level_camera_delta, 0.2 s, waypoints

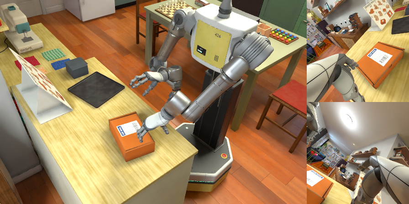R -42 919 1114, -72 61 -34, -54 -79 -28, 104, tips 9 -10 133, 25 108 136, 7 113 135, -11 43 71. L 37 929 818, 9 99 11, 98 -11 18, 104, tips 9 10 133, 25 -112 135, 7 -112 135, -12 -113 132. Camera 1096, 3 67 74, 100 -4 0

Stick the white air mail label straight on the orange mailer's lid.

done
